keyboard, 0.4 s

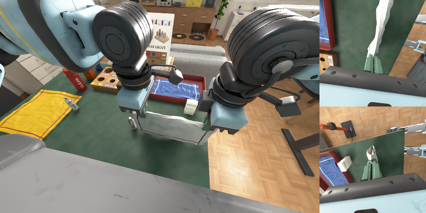R 131 268 142, 0 100 0, -22 0 -98, 2. L -51 270 186, 0 100 0, -24 0 -97, 2. Base. Head 12 52. Camera 416, 0 79 62, 100 0 0

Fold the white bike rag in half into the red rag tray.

R> d3 r41 w13 i1 L> d3 r41 w13 i1 x2
